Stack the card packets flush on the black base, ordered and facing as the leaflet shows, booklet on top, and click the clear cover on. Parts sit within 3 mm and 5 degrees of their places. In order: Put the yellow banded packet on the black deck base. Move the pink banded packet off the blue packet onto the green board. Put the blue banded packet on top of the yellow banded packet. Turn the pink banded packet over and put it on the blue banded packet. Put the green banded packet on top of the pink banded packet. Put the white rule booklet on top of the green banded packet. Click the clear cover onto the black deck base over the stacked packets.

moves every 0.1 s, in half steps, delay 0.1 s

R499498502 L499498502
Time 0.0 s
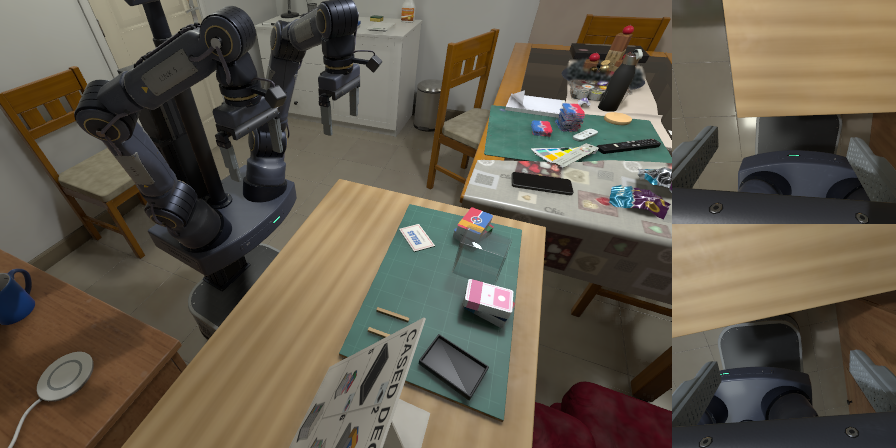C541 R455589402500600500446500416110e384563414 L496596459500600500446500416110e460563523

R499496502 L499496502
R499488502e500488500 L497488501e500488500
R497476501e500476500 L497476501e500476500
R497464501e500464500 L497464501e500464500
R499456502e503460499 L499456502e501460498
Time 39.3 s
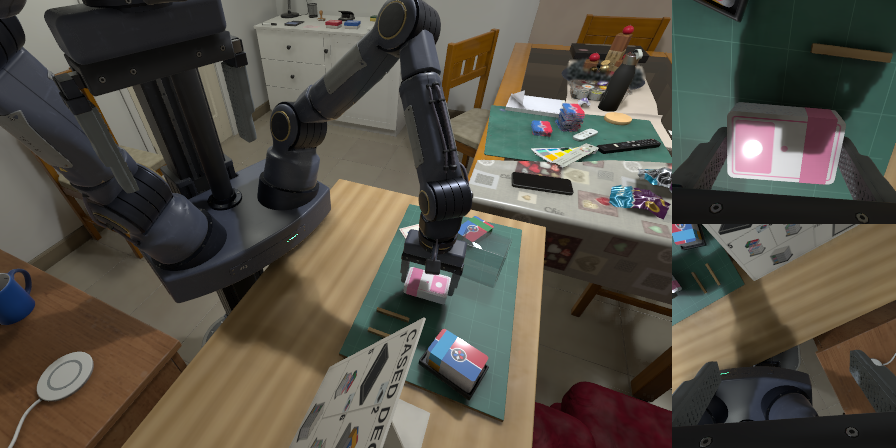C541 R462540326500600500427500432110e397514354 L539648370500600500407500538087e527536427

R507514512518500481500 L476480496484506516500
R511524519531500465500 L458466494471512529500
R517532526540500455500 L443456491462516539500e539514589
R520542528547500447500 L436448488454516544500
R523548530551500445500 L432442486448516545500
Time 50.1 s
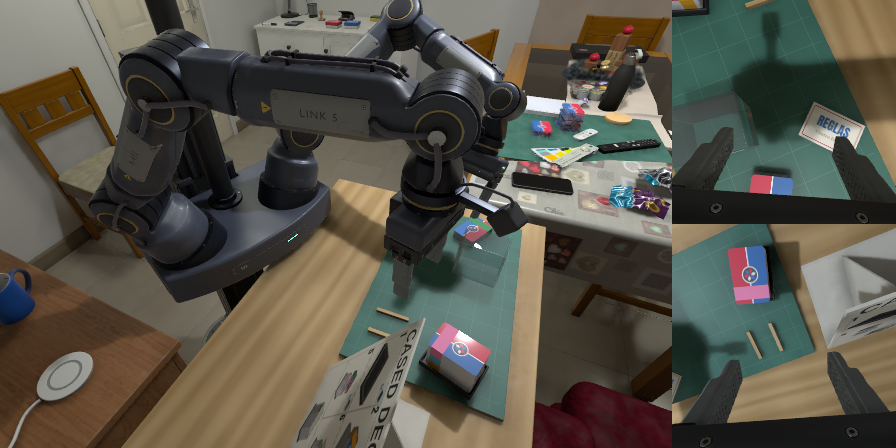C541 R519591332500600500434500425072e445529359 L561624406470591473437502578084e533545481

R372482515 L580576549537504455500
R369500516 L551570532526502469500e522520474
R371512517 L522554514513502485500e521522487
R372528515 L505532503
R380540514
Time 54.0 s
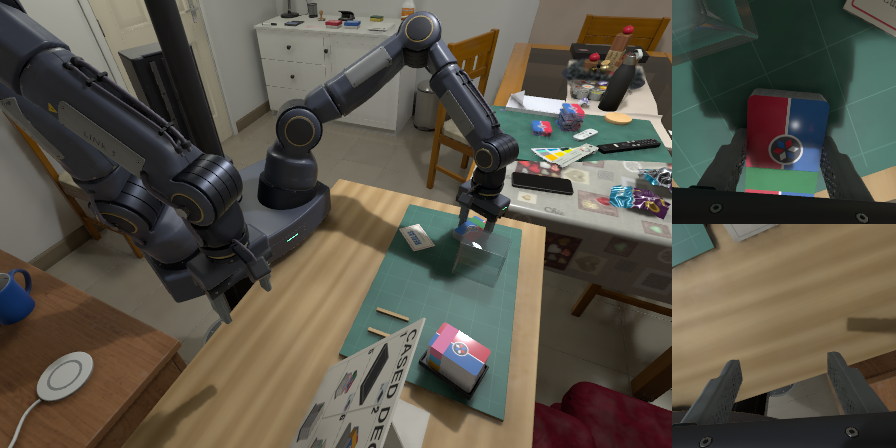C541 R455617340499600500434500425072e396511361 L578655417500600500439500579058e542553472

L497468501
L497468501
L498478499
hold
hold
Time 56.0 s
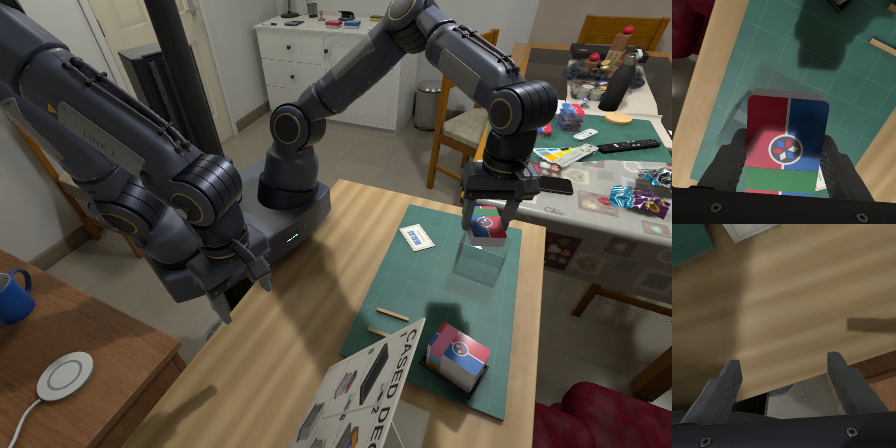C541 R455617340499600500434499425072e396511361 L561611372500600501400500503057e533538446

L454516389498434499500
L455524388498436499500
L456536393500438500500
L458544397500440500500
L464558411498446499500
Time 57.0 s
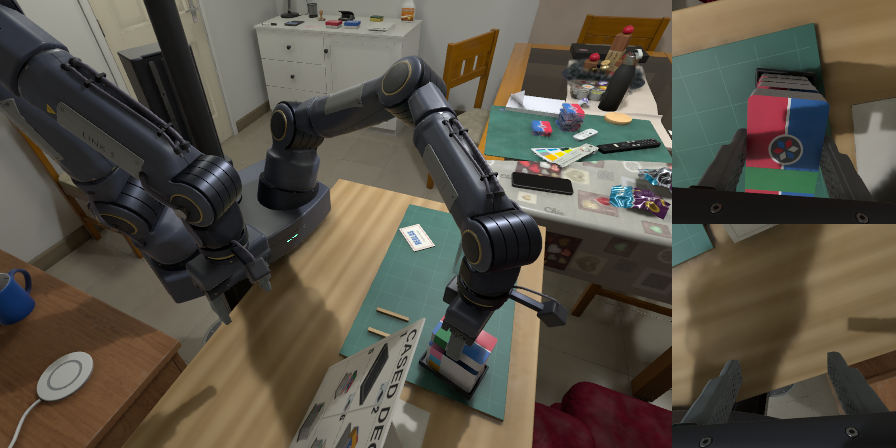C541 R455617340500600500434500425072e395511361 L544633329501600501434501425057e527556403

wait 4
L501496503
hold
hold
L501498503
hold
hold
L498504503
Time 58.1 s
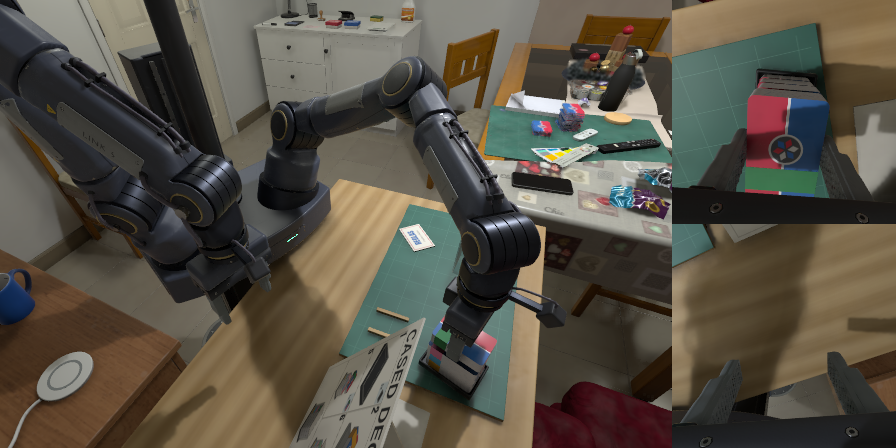C541 R455617340500600500434500425072e396511361 L545633329500600500434501425057e528556404

L496510502
L498512503
L499510502500500500515e508514498
L499506502e507514500
Le503508499
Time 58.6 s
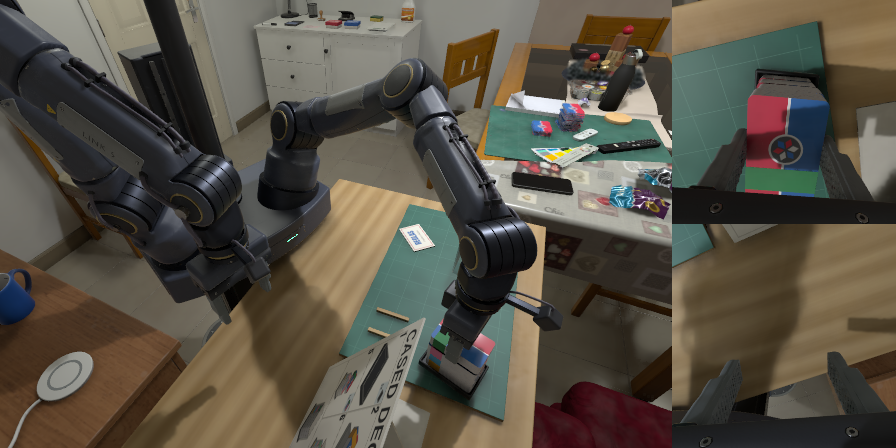C541 R455617340500600500434500425072e396511361 L544636329500600500434501425057e528557404

hold
hold
hold
L499478502500500500512
L500456507
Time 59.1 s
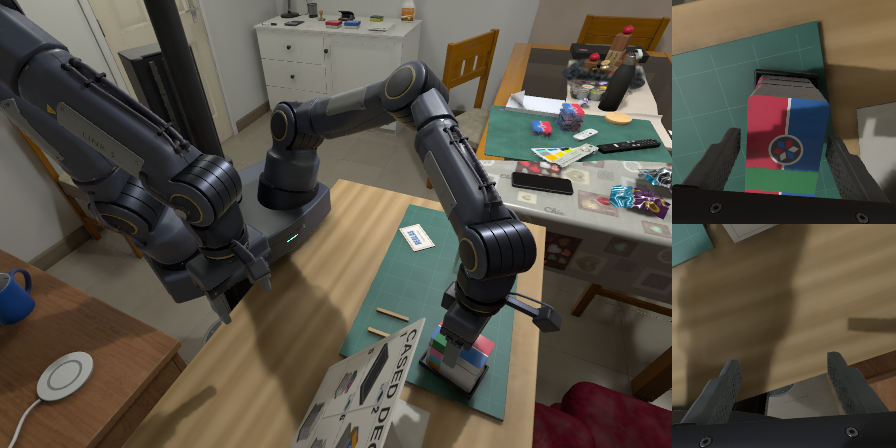C541 R455617340500600500434500425072e395512361 L545635329500600501434501425085e528557404

L498438532500506500500
L496438567500512500500
L498452600500516500500
L496472620500520500500
L496490632501524503500
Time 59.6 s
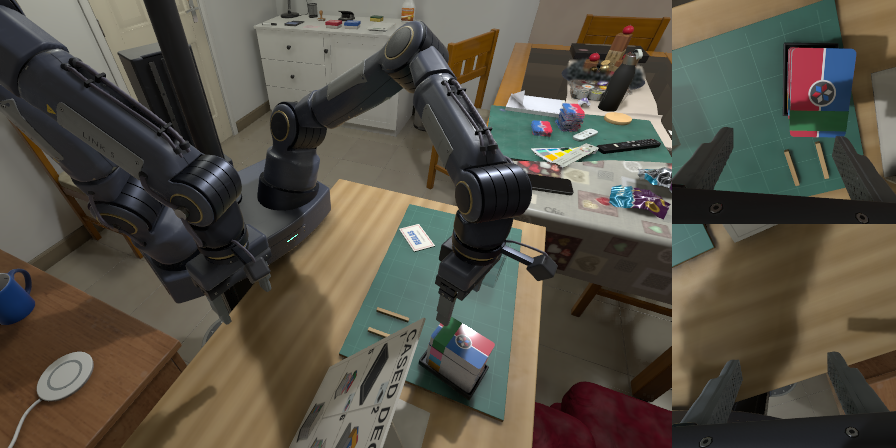C541 R455617340500600500434500425072e395512361 L544623348501600500426501433084e530542422

L495498634501524503500
L496506635502524501500e496458610
L495512634502524501500e488464605
L496520632502524501500e479468596
L494528631500524500500e471470589
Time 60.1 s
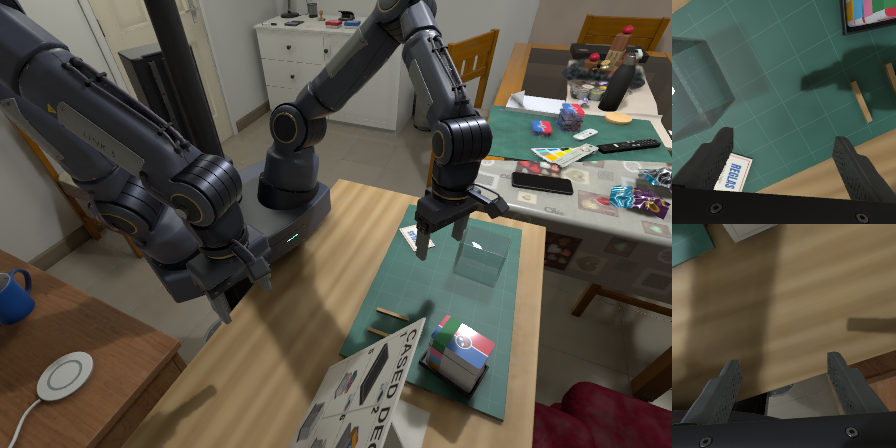C541 R455617340499600500434500425072e396511361 L543624379500600500414500449084e528533445

L495536626500522500500
L495544622502522501500
L496558613502520501500
L497568594500516500500
L497564563500510500500
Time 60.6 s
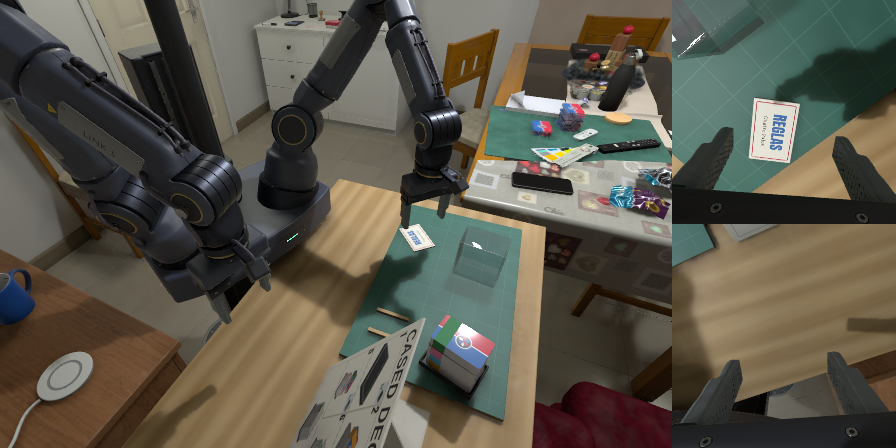C541 R455617340499600500434500425072e396511361 L542638412500600500405500468084e521527466

L495552533500506500500
L498526511
L498508503
hold
hold
hold
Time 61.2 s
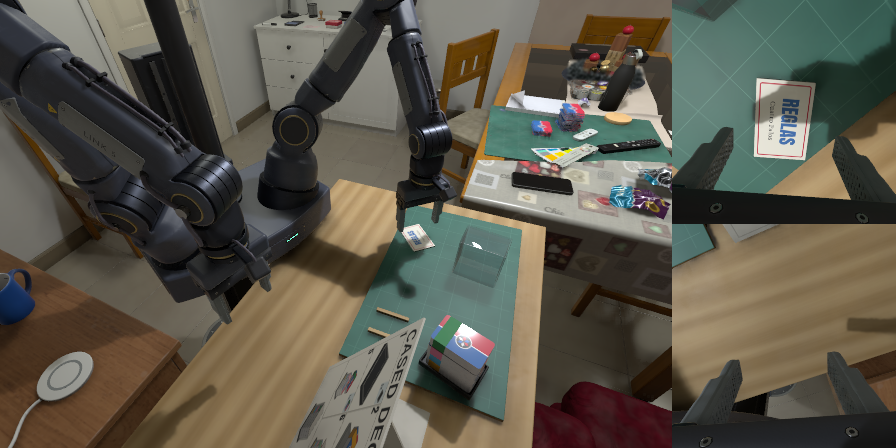C541 R455617340499600500434500425072e396511361 L542645416500600500405500470084e524529466

hold
L498498499
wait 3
L500512500
L500526500
L498538499
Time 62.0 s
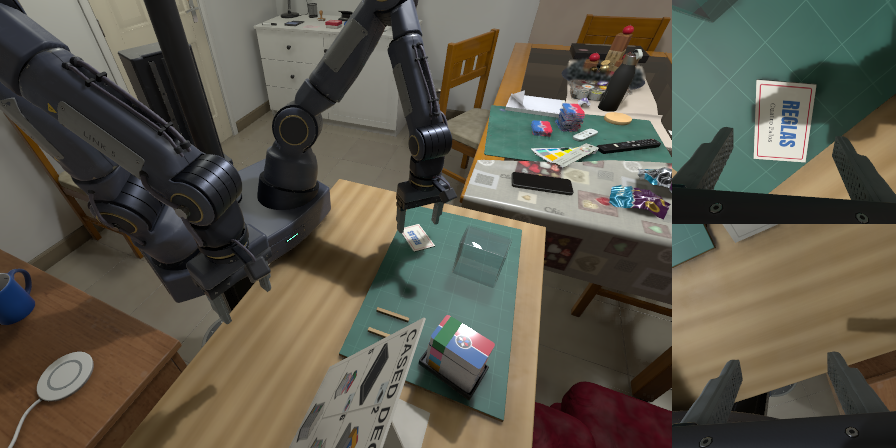C541 R455617340500600500434500425072e396511361 L542647416500600500405500470084e524530466

L498540499
L498536499
L500524500
L499512502
hold
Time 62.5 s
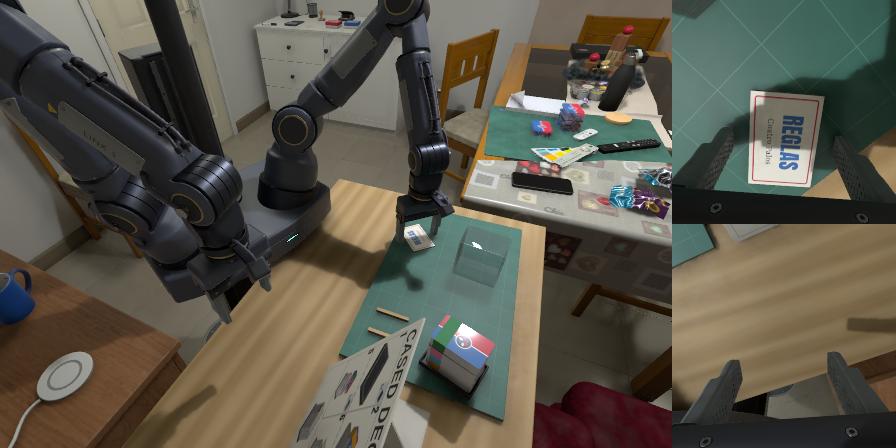C541 R455617340499600500434500425072e396511361 L542656415500600500405500470084e530535462

hold
L497498501500500500460
hold
hold
hold
hold
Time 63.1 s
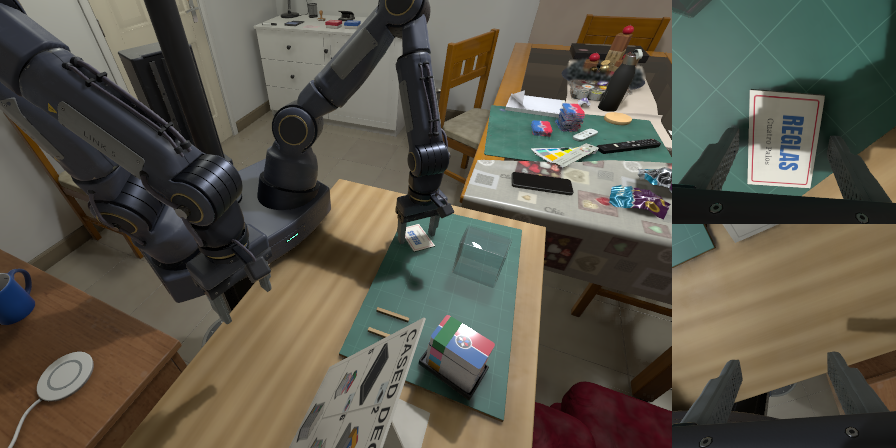C541 R455617340499600500434500425072e396511361 L542656415500600500405500470068e531535462

hold
hold
L500486500
L500474500e489490512
L499468502e486488514
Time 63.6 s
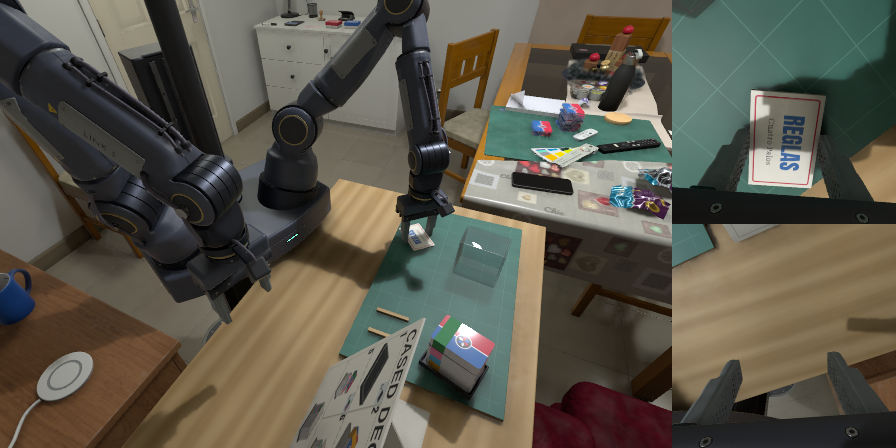C541 R455617340499600500434500425072e396511361 L542654415500600500405500470057e530535462

L497472501e485488512
L497480501
hold
hold
hold
L499480494500504500500
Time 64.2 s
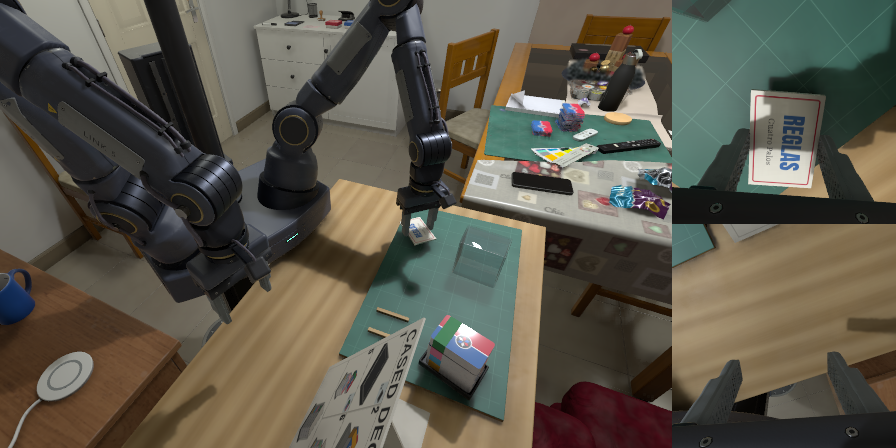C541 R455617340499600500434500425072e396511361 L542650415500600500405500470057e527532465

L498460484500514500500
L498440460500534500500
L499432437500554500500
L501436423500566500500
L501446419500570500500
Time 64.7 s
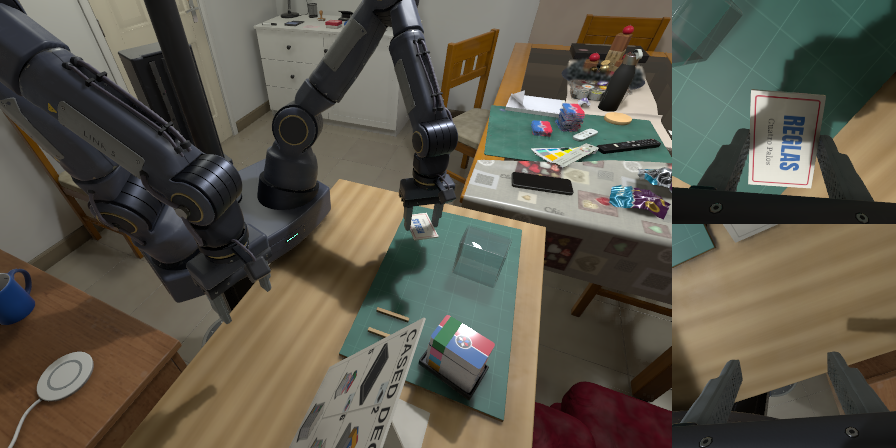C541 R455617340499600500434500425072e396511361 L542639408500600500400500492057e524529464

L499456420500570500500
L499460420500570500500e533528465
L500464418498570499500e534532460
L501468419498570499500e533534455
L501472419498572499500
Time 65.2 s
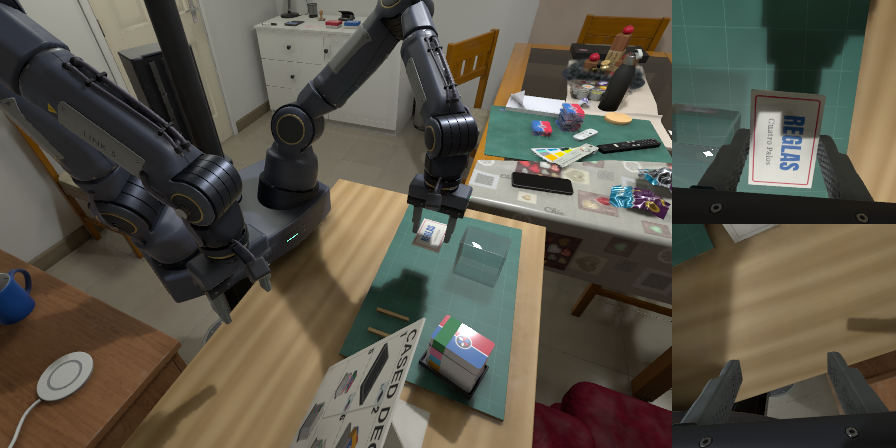C541 R455617340499600500434500425072e396511361 L543627385499600500418499557057e533537454

L500474421500570500500
L500476418500570500500
L500480421498568499500
L500482418498572499500
L499484420498572499500
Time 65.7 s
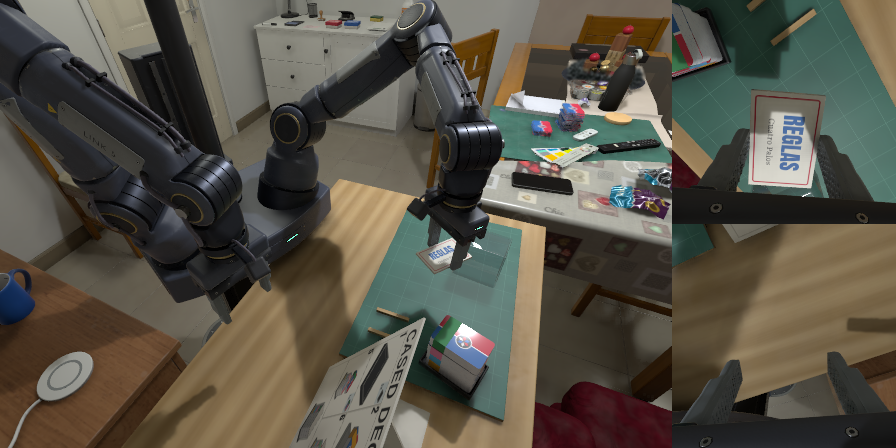C541 R455617340499600500434500425072e396511361 L544622366499600501462499592057e538544441

L500490421498570499500e507546428
L501494419498570499500e502548425
L501500419500570500500e495548422
L500504421500570500500e487546422
L501518423498568499500
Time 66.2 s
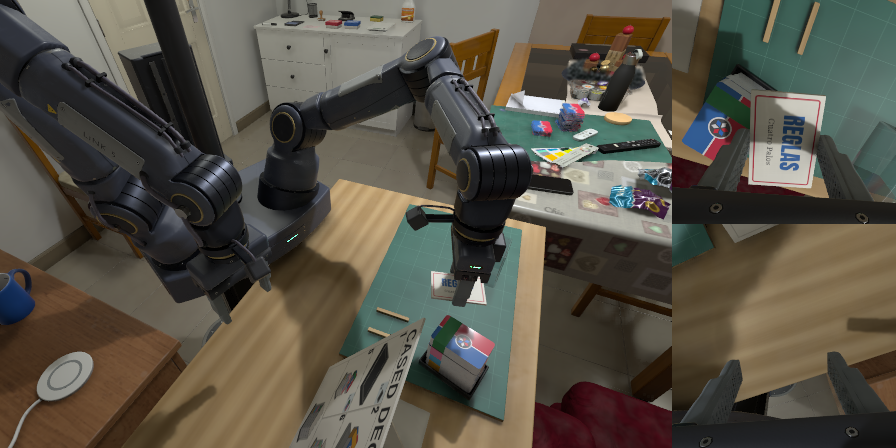C541 R455617340500600500434500425072e395512361 L544619344499600501524499597057e539555422

L499532430498564499500
L500542450498546499500
L499542473498526499500
L500524493
L500508500
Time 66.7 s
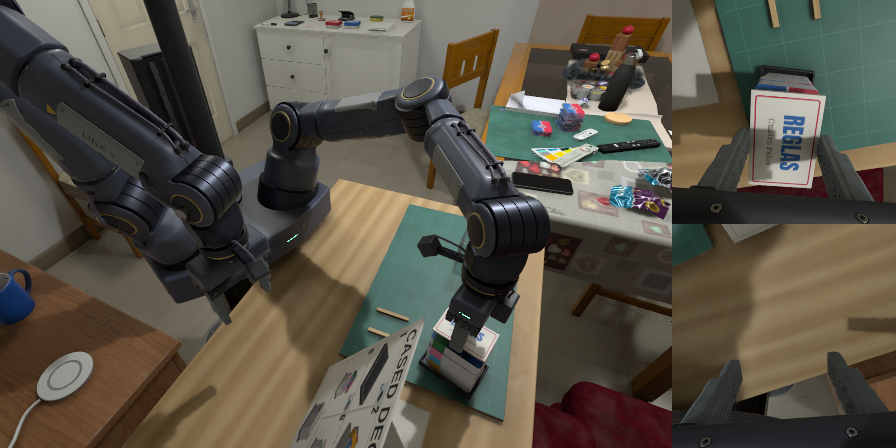C541 R455617340500600500434500425072e395512361 L545629329500600501566500575057e535566406

L501500503500500500500
L499498502
L499498502
hold
L498504503
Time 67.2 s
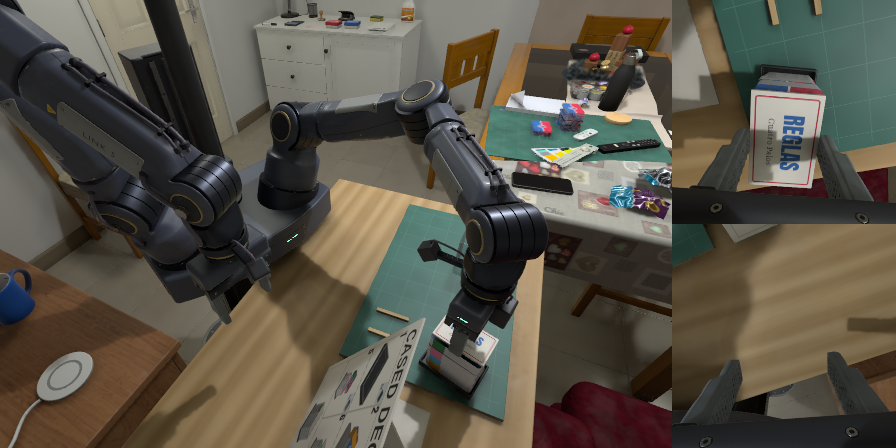C541 R455617340500600500434500425072e395512361 L545629329500600501566500575057e535566406

L497510505498502499500
L497514505
L499510502498500499515
L497506501500500500500
hold
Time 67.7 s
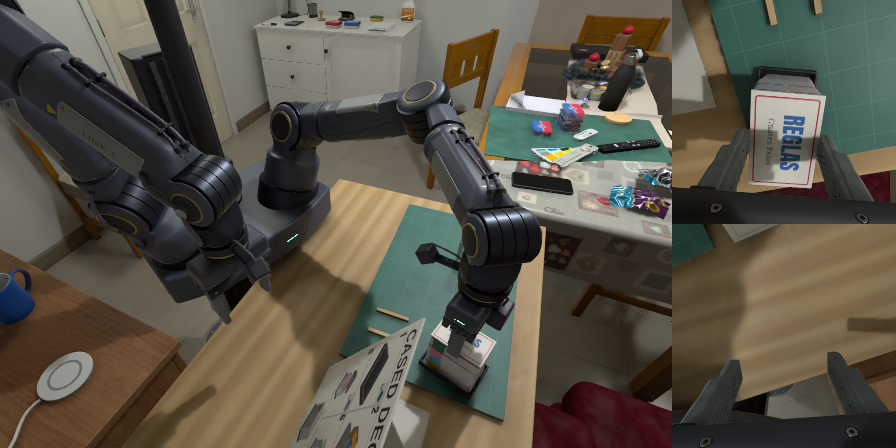C541 R455617340500600500434500425072e395512361 L545632329500600500567500575057e536567407

hold
hold
hold
hold
hold
hold
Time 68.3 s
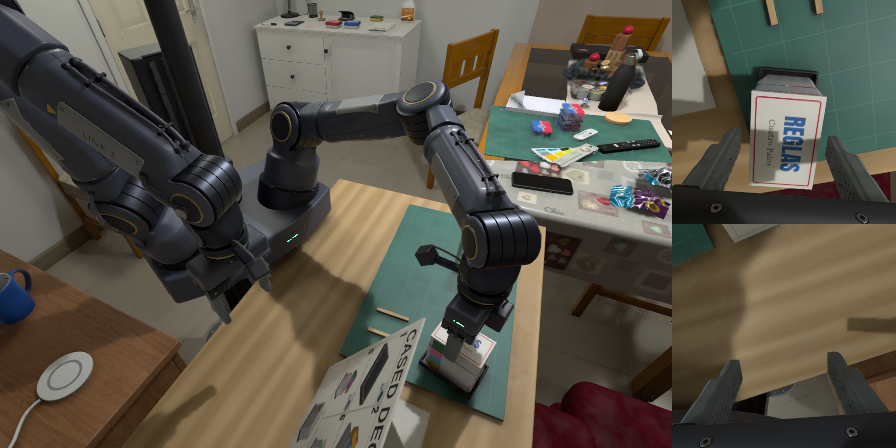C541 R455617340499600500434500425072e395512361 L544632329500600500567500574072e536567407

hold
L498498503
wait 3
L501480503500498500538
L502462508500494500500
L513446531500474500500
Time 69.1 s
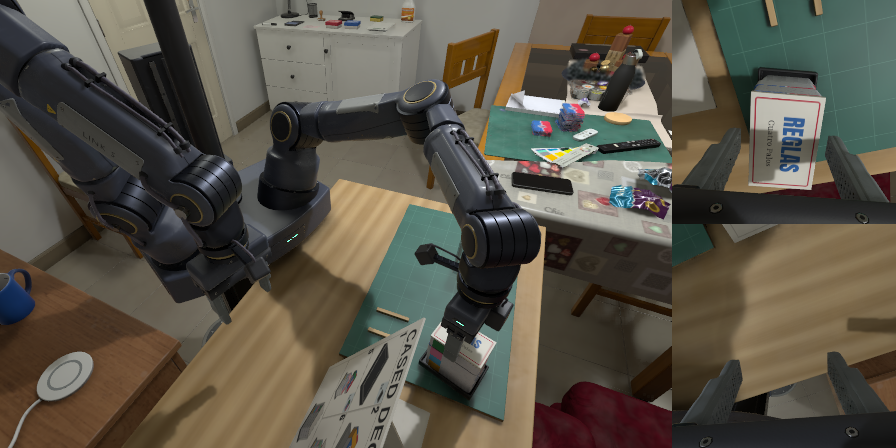C541 R455617340499600500434500425072e395512361 L544630330500600500566500575072e535565408

L525446556500454500500e516464552
L533454573500440500500e522464568
L534466578500434500500
L536476579500430500500
L536484579500432500500
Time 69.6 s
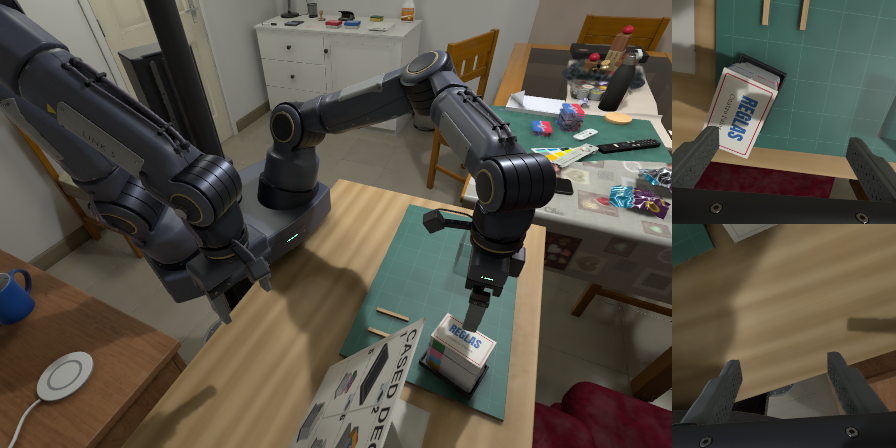C541 R455617340499600500434500425072e396511361 L551619343500600500531500595110e539557421

L535490577500434500500
L538492581502432501500
L535496577502432501500e502480562
L536502579500432500500e502482562
L535506577500432500500
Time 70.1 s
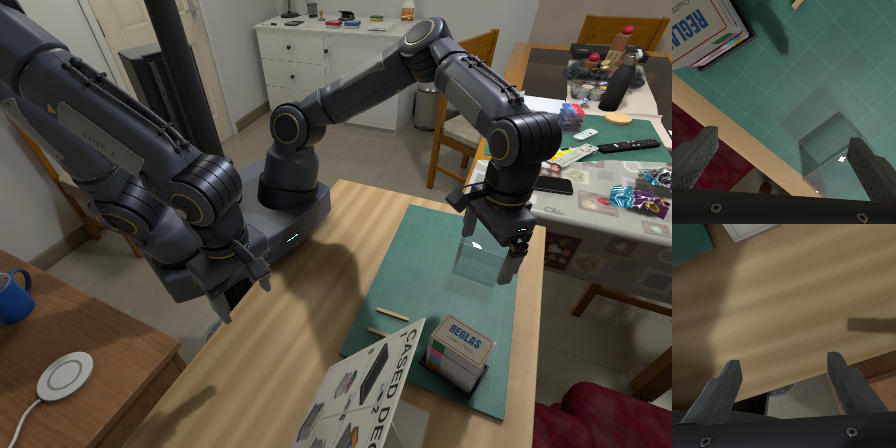C541 R455617340499600500434500425072e396511361 L561617365500600500464500593110e540548442

L536510579500432500500
L535520577500434500500
L531530572500438500500
L522536551499456502500
L513536531500474500500
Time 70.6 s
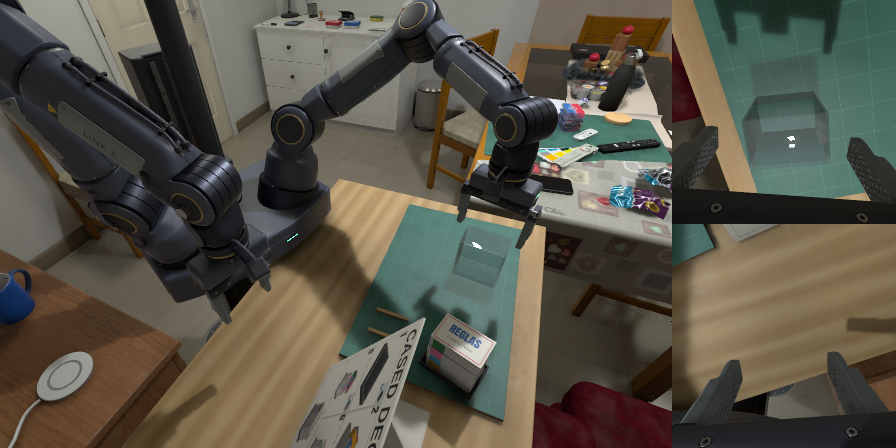C541 R455617340499600500434500425072e396511361 L570622384500600500419500559110e538544454

L504522512500490500500
hold
hold
hold
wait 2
L497498498
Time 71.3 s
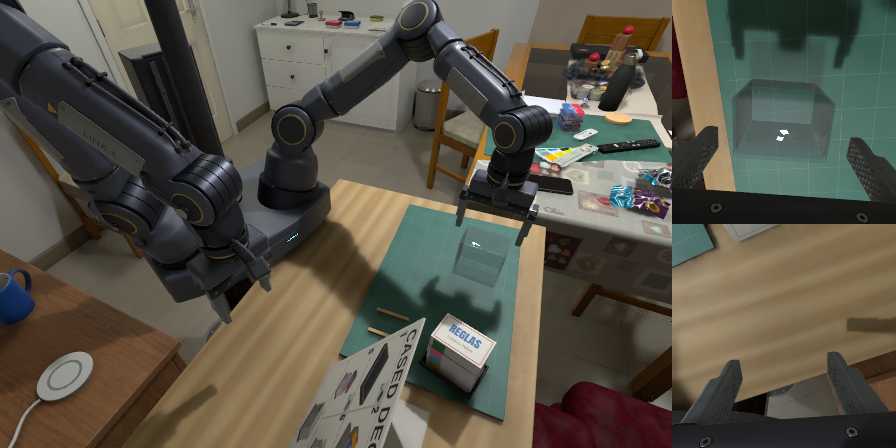C541 R455617340499600500434500425072e396511361 L571626387500600500415500553110e539544455

hold
hold
hold
L499516502500498500500
L502534501
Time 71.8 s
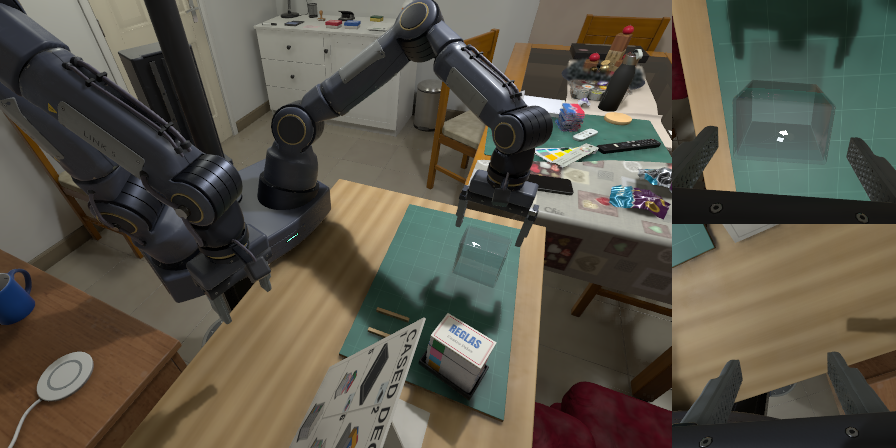C541 R455617340499600500434500425072e396511361 L571626386500600500415500553110e539544454

L502550501502498501500e517528492
L499552502e517530492
L497546501e513524494
L497538501e511518495
L497522501e508512496
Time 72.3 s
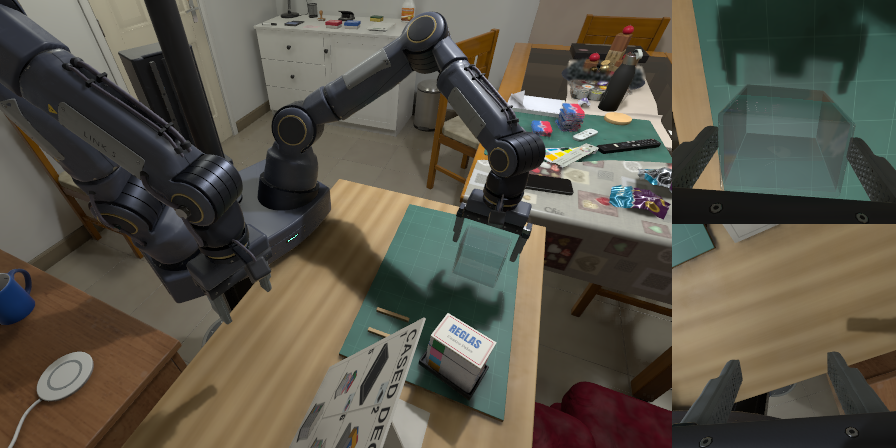C541 R455617340500600500434500425072e395512361 L572639386499600500414499552110e543551453

hold
hold
L498498499499500497471
L498498499
L497498501500500500500
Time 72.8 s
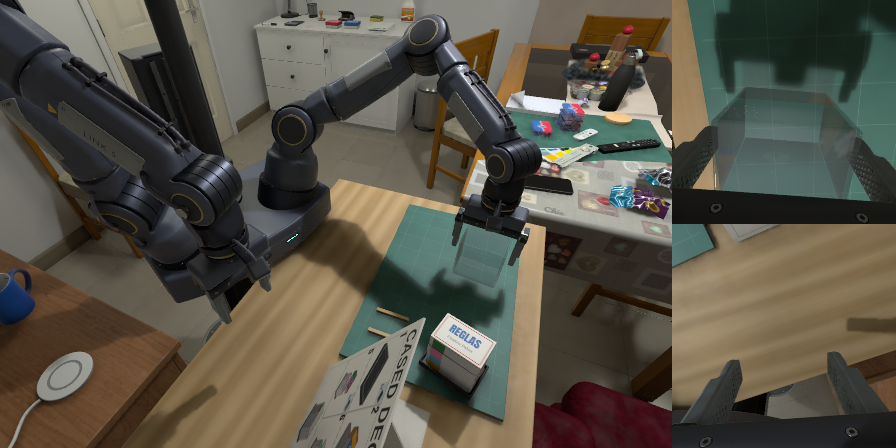C541 R455617340499600500434500425072e396512361 L572641386500600500414500552110e543551453

hold
hold
hold
hold
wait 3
L499484502
